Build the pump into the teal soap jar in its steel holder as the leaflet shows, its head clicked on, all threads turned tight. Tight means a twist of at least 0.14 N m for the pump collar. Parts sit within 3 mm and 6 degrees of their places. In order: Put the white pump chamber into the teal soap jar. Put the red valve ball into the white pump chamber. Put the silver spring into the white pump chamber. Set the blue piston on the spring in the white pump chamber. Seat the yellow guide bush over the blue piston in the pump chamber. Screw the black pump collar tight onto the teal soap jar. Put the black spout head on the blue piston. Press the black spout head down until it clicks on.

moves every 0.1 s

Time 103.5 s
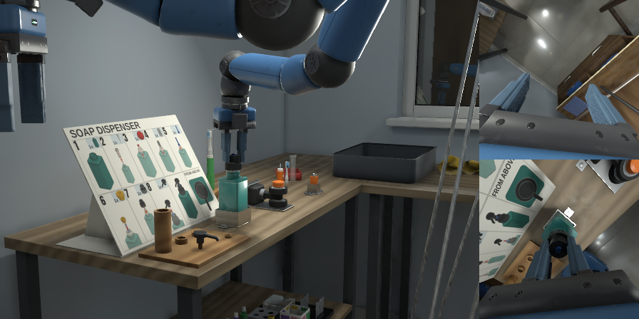C509 R492558600497600507593500536029e541499532 L432518412500600500502500400094e507485398

R499497501
hold
R501501500
R501504499
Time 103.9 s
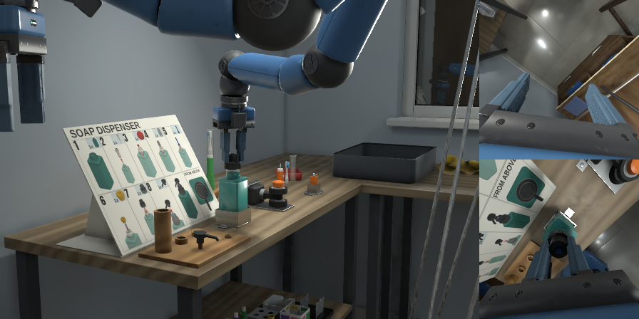C509 R492558600497600506593501536029e540499532 L432518413500600500502500400094e507485398

R500505499
R500506500
hold
R500505500
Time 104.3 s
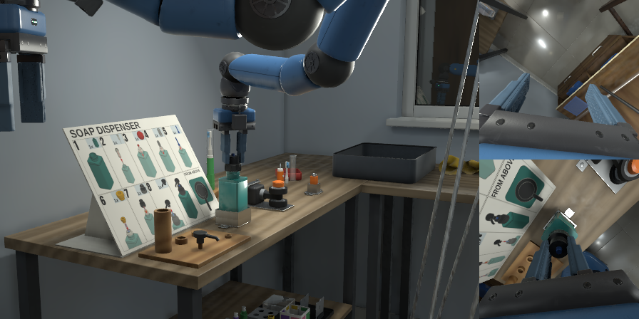C509 R492559600497600507593501536029e540499532 L432518412500600500502500400094e507485398

hold
hold
hold
hold
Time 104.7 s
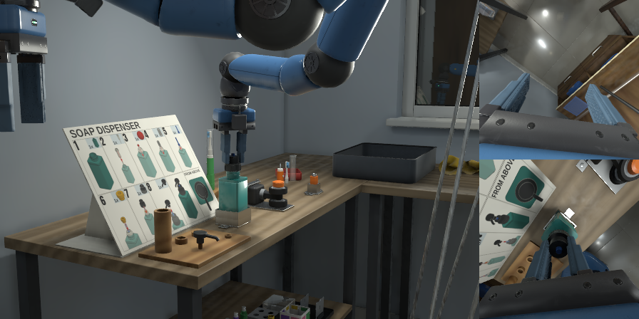C509 R492559600497600507593500536029e540499532 L432518413500600500502500400094e507485398

R500502499
R500499499
R500498500
hold
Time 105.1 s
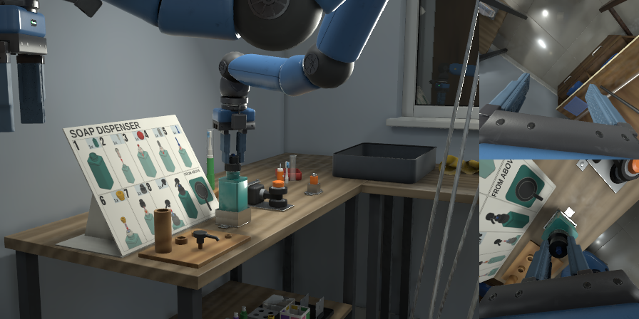C509 R492559600497600506593501536029e540499532 L432518413500600500502500400094e507485398

R501500499
R501502499
R500504500
R500505500
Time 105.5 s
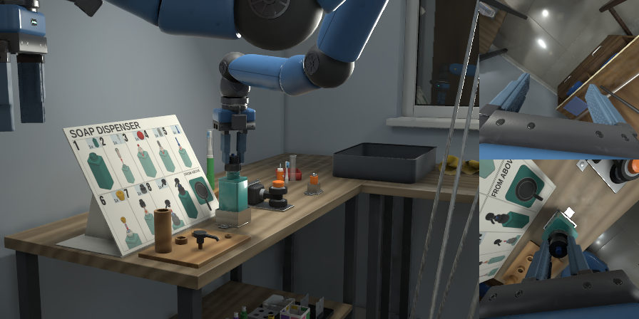C509 R492559600497600506593501536029e540499532 L432518413500600500502500400094e507485398

hold
hold
R500503500499500500513
R501500499
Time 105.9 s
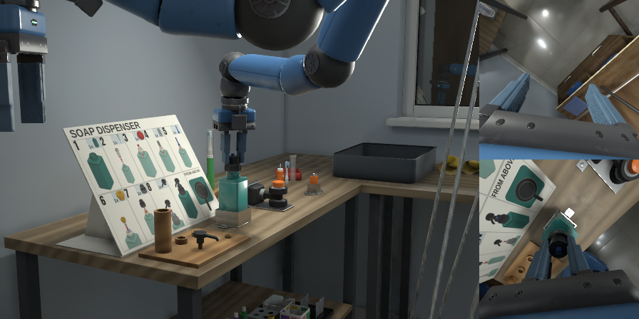C509 R492559600497600507593501536029e540499532 L432518413500600500502500400094e507485398

hold
R500500500499500499500
R500499501497500498500
R500498502495500498500
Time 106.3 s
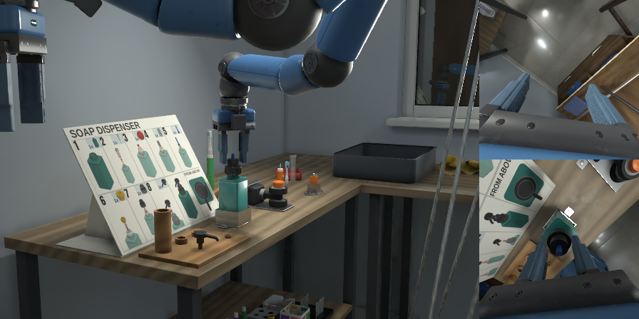C509 R492559600498600504593500536042e540498533 L432518413500600500502500400094e507485398

R500498501496500498500
R500499500498500499500
hold
hold
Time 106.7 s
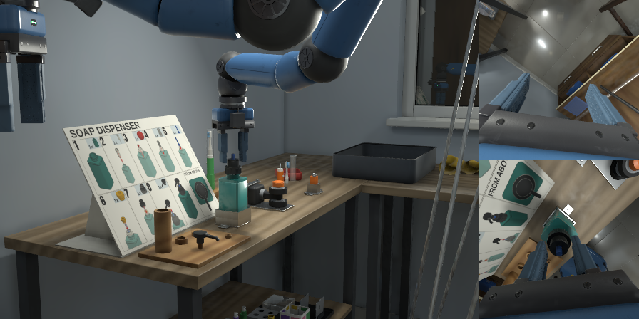C509 R492559601500600500593500536042e538496535 L432518413500600500502500400094e507485398

hold
R500502499
R500505499
hold
hold
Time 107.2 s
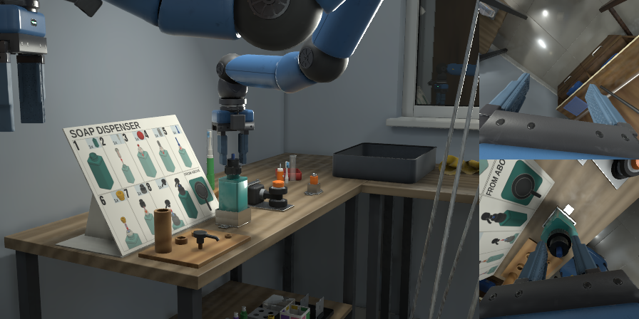C509 R492560600500600500593500536042e538496535 L432518413500600500502500400094e507485398

hold
R500500500500500500481
hold
hold
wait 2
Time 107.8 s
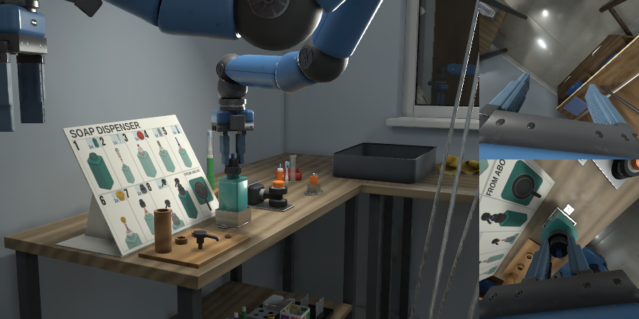C509 R492560600500600500593500536029e538496535 L432518413500600500502500400094e507485398

hold
hold
hold
R500501500500512500500
R500502500500534500500
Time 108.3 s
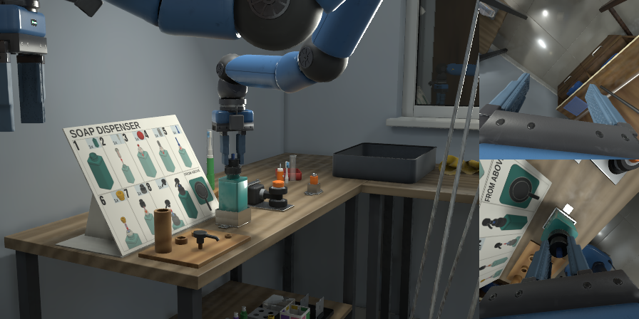C509 R492560600500600500598500522029e538496535 L432518413500600500502500400094e507485398

R501502500500549500500
R500503500500554500500
R500503500500555500500
R500503500500554500500
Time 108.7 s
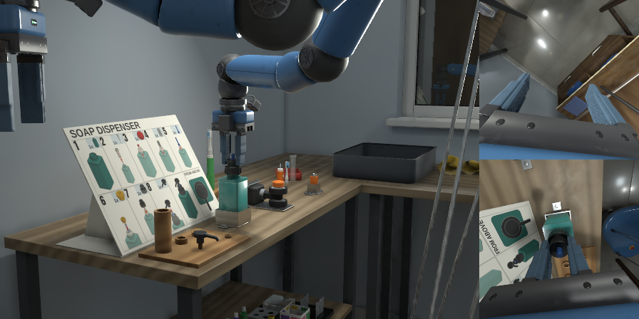C509 R492560600500600500583500444029e538496535 L432518413500600500502500400094e507485398

R500503500500554500500
R500503500500555500500
R500503500500555500500
R500503500500555500500
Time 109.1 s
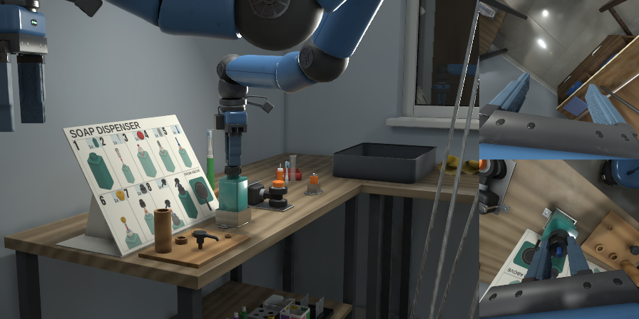C509 R492560600500600500514500401029e538496535 L432518413500600500502500400094e507485398

R500502500500554500500
R500502500500554500500
R500502500500555500500
R500502501500555500500
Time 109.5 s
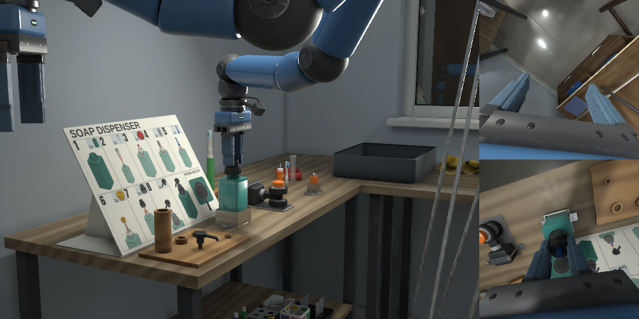C509 R492561600500600500437500423029e538496535 L432518413500600500502500400094e507485398

R500502501500554500500
R500503501500555500500
R500502501500555500500
R500502501500555500500
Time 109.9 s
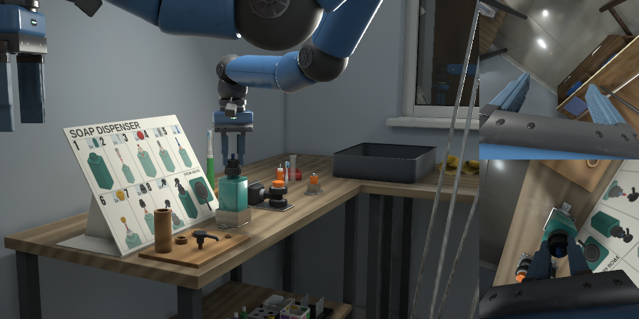C509 R492561600500600500401500485029e538496535 L432518413500600500502500400094e507485398

R500502501500554500500
R500502501500555500500
R500502501500555500500
R501502501500554500500
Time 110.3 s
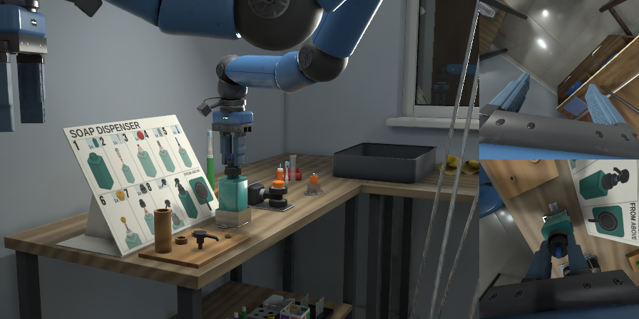C509 R492561600500600500429500570029e538496536 L432518413500600500502500400094e507485398

R501502501500554500500
R501502500500555500500
R501502500500555500500
R501502500500554500500
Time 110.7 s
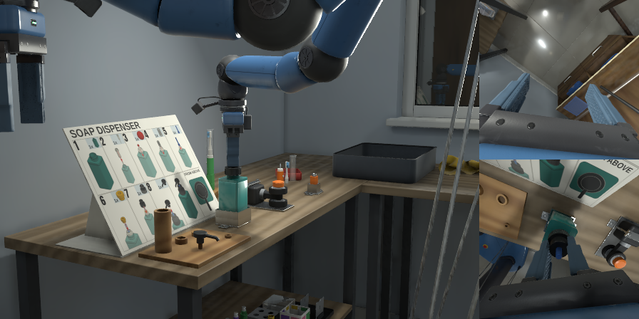C509 R492561600500600500494500600029e538496535 L432518413500600500502500400094e507485398

R501502500500554500500
R501501500500555500500
R501501500500543500500
R500500500500520500500
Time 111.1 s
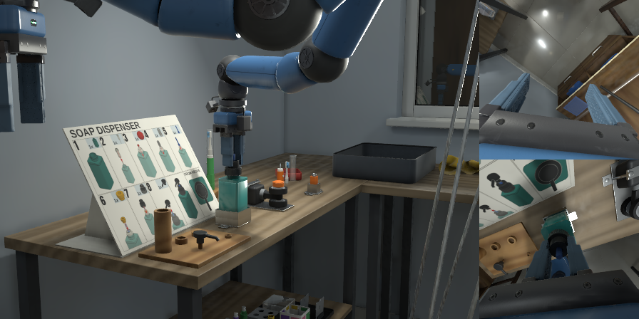C509 R492561600499600500567500575029e538496535 L432518413500600500502500400094e507485398

hold
hold
R501500500500500500516
hold
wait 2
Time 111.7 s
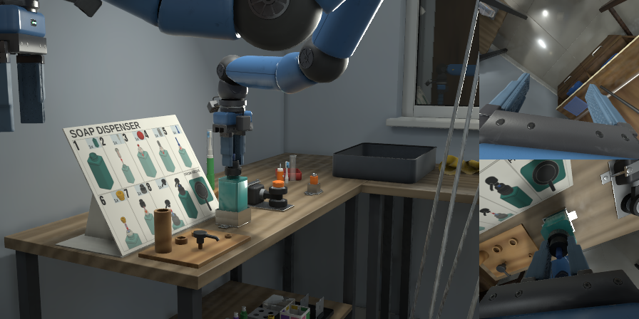C509 R492561600500600500568500574029e538496535 L432518413500600500502500400094e507485398

hold
hold
R500500500500496500500
R500499500500478500500
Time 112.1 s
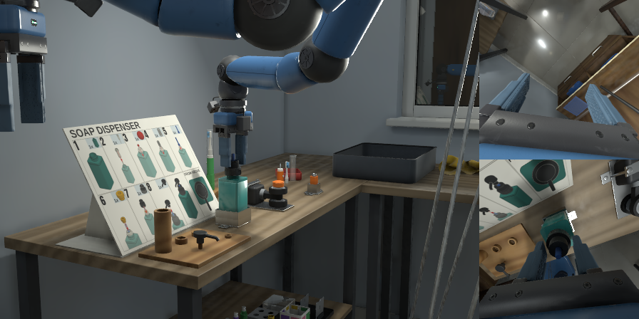C509 R492561600500600500566500575045e538496535 L432518413500600500502500400094e507485398

R500497500500459500500
R500497500500451500500
R500499500500450500500
R500500500500450500500
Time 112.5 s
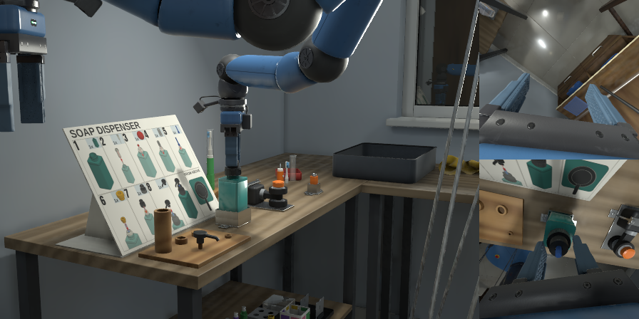C509 R492560600500600500502500600045e538496535 L432518413500600500502500400094e507485398

R500500500500450500500
R500500500500449500500
R500500500500449500500
R500499500500449500500
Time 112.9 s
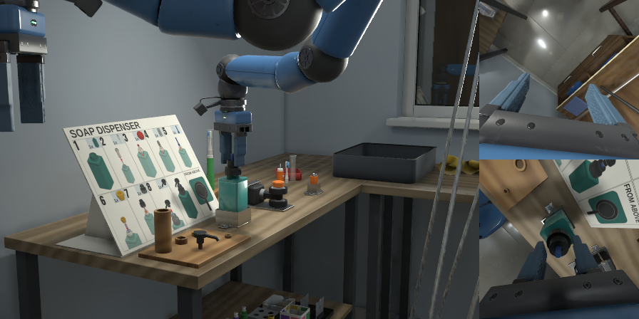C509 R492561600500600500431500572045e538496535 L432518413500600500502500400094e507485398

R500499500500449500500
R500500500500450500500
R501500500500450500500
R501500500500449500500
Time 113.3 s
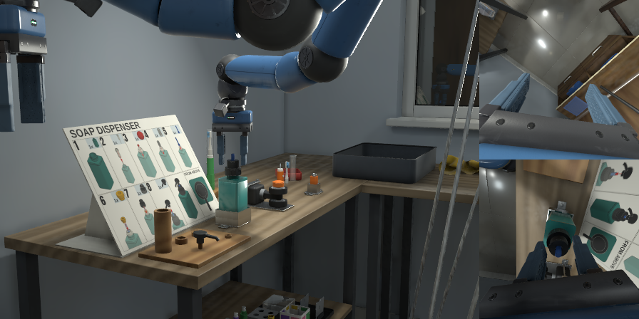C509 R492560601500600500400500503045e538496535 L432518413500600500502500400094e507485398

R500500499500449500500
R500500499500450500500
R500499500500450500500
R501499500500449500500
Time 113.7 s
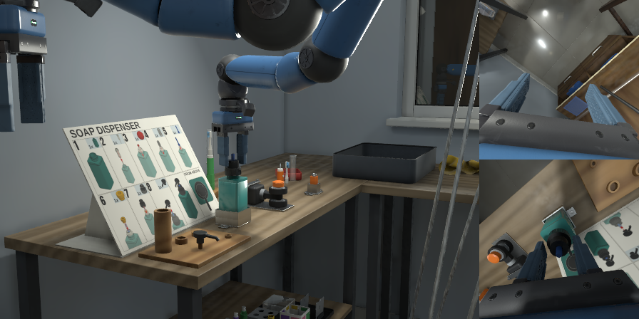C509 R492561600500600500421500439045e538496535 L432518413500600500502500400094e507485398

R501500500500449500500
R500500500500450500500
R500500500500450500500
R500500500500449500500
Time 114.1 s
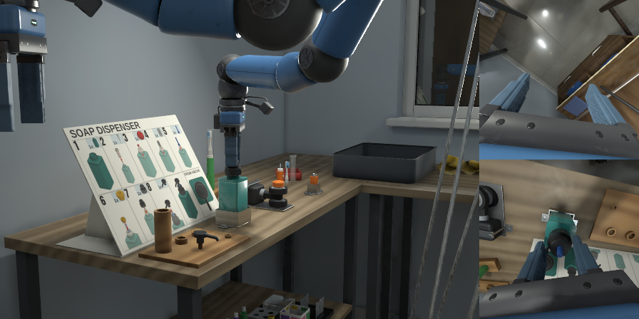C509 R492561600500600500496500400045e538496535 L432518413500600500502500400094e507485398

R500499500500449500500
R500499500500450500500
R500500500500449500500
R500500500500449500500
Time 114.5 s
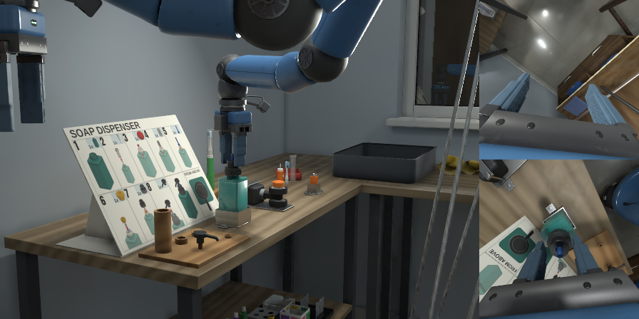C509 R492561600500600500560500420045e538496536 L432518413500600500502500400094e507485398

R500499500500450500500
R500499500500449500500
R500499500500449500500
R501500500500450500500
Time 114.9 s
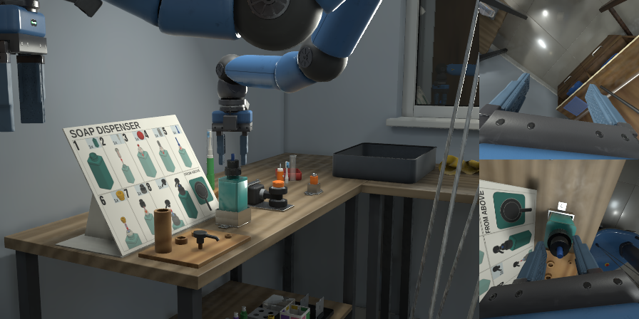C509 R492560600500600500599500486045e538496536 L432518413500600500502500400094e507485398

R501500500500453501500
R500500499500471501500
hold
hold
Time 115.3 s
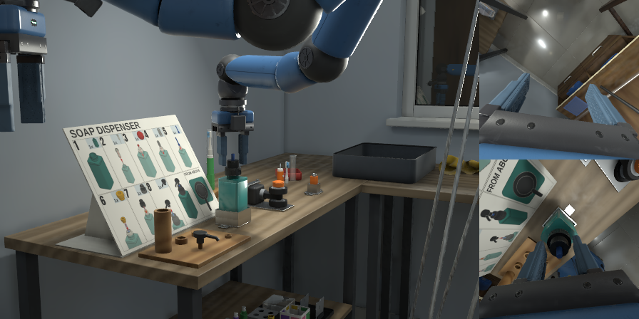C509 R492561600500600500592500540045e538496535 L432518413500600500502500400094e507485398

hold
R501499500500500500478
hold
R500500500
hold
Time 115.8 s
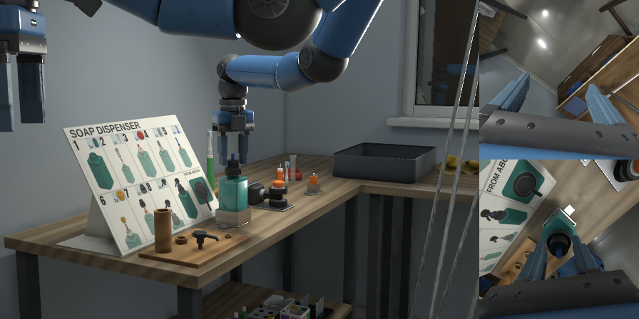C509 R492561600500600500592500540036e538496535 L432518413500600500502500400094e507485398

hold
hold
R500500500500512500500
R500501500500533500500
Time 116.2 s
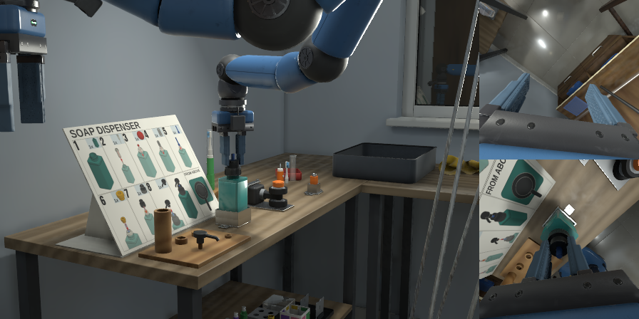C509 R492561600500600500594500533029e538496535 L432518413500600500502500400094e507485398

R501502500500546500500
R501502500500550500500
R500502500500551499500
R500502500500551499500
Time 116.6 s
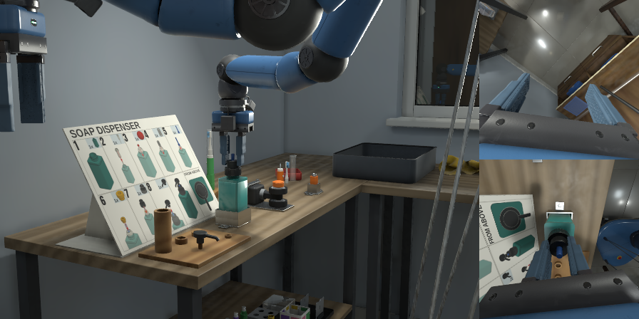C509 R492561600500600500595500470029e538496536 L432518413500600500502500400094e507485398

R500502500500550500500
R501502500500550500500
R500502500500551500500
R500502500500551500500
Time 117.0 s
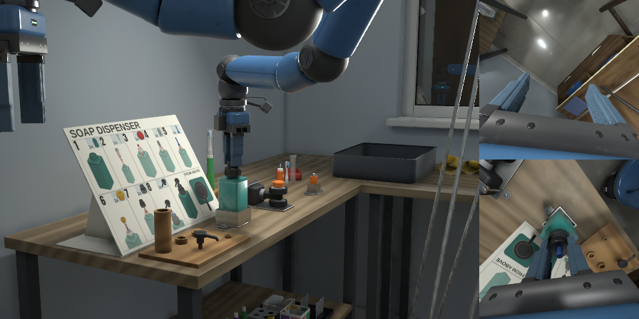C509 R492561600500600500538500407029e538496535 L432518413500600500502500400094e507485398

R500502500500551500500
R500502501500551500500
R500502501500551500500
R500502500500550500500
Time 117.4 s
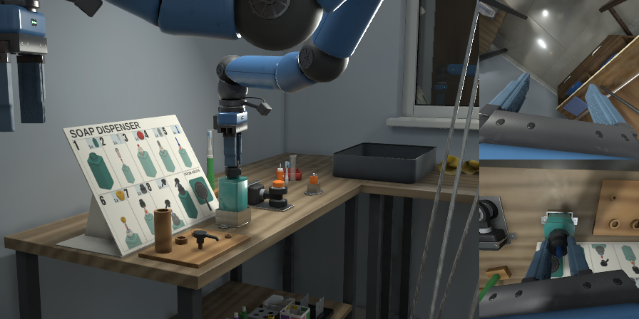C509 R492561600500600500461500408029e538496535 L432518413500600500502500400094e507485398

R500502500500551500500
R500502501500551500500
R500502501500551500500
R500502501500551500500
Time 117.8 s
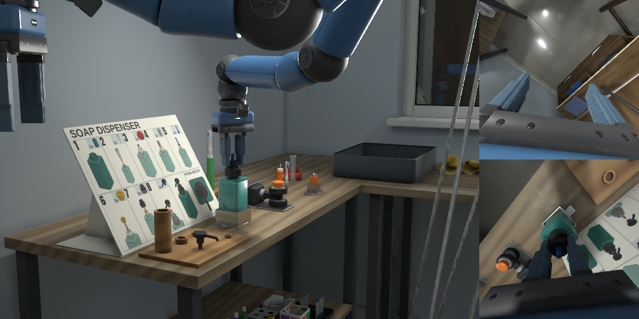C509 R492561600500600500407500462029e538496535 L432518413500600500502500400094e507485398

R500502501500550500500
R500502501500550500500
R500502501500551500500
R500502501500551500500
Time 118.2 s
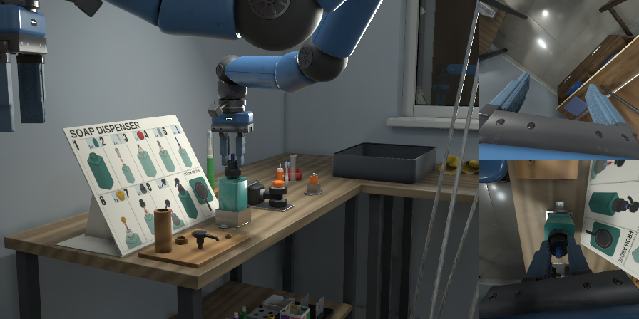C509 R492561600500600500404500529029e538496536 L432518413500600500502500400094e507485398

R501502501500551500500
R501502501500551500500
R500502500500551500500
R500502500500551500500
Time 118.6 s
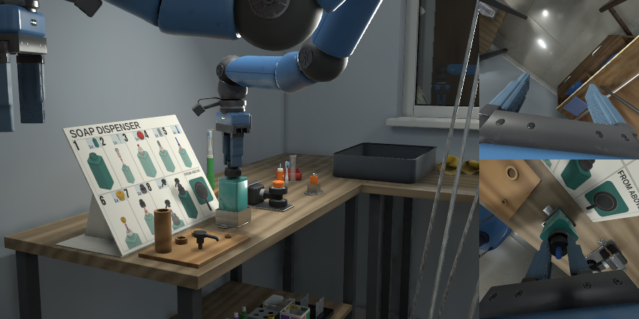C509 R492561600500600500462500592029e538496536 L432518413500600500502500400094e507485398

R500502501500550500500
R501502501500550500500
R501502500500551500500
R500500500500551500500
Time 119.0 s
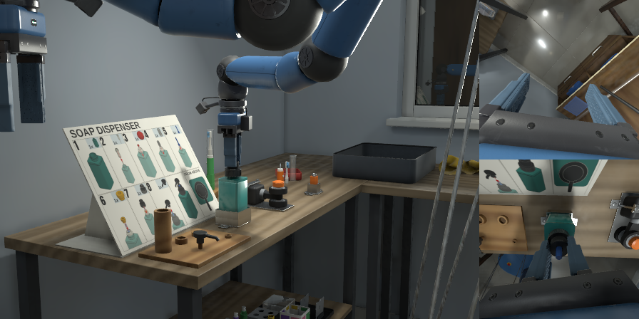C509 R492561600500600500538500593029e538496536 L432518413500600500502500400094e507485398

R500500500500539500500
R500500500500519500500
hold
hold
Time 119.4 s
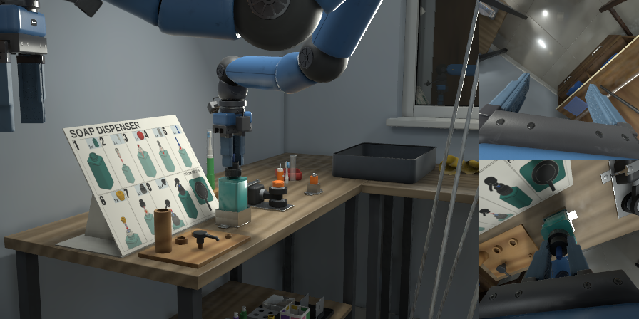C509 R492561600500600500568500573029e538496535 L432518413500600500502500400094e507485398

hold
R501499501500500500516
hold
hold
R500500500
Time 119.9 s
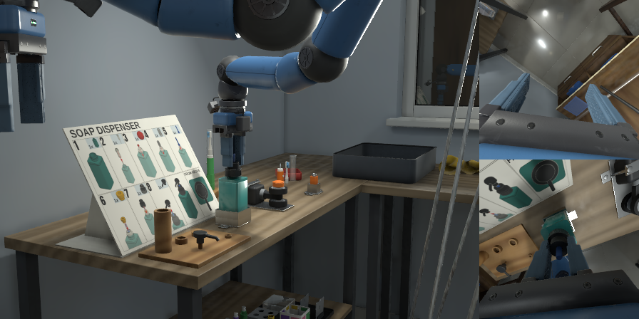C509 R492561600500600500568500573031e538496536 L432518413500600500502500400094e507485398

hold
hold
R500499500500488500500
R500499500500467500500
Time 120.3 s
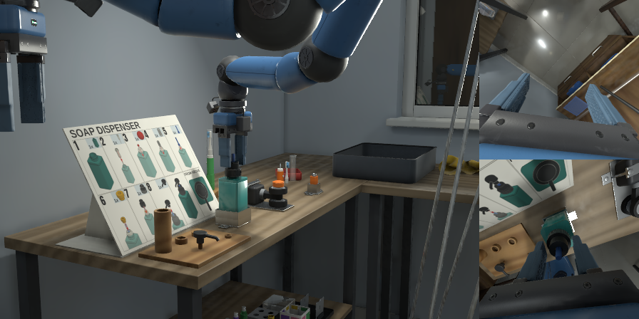C509 R492561600500600500566500575045e538496536 L432518413500600500502500400094e507485398

R500499500500454500500
R500500500500450500500
R500500500500449500500
R501500499500449500500
